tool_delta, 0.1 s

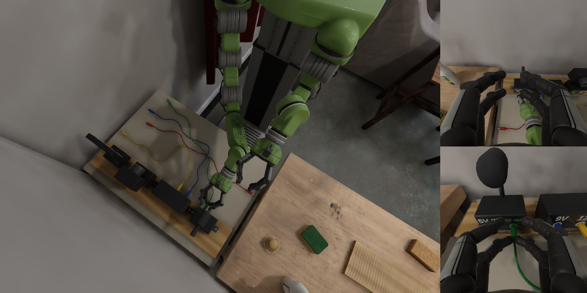R -15 944 94, -50 47 -72, -82 0 57, 27, tips 18 -21 147, 18 22 147, -18 9 144, -18 -9 144. L 107 660 132, -48 50 -72, -83 0 56, 26, tips 18 21 146, 18 -21 147, -18 -21 147, -18 21 147. Base. Camera 1007, 4 93 35, 100 -4 0

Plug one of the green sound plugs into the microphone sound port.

R499500498500500500500m500512503r500488502 L500500500500500500501t500500500i500500500m500500500r500500500 B500500500
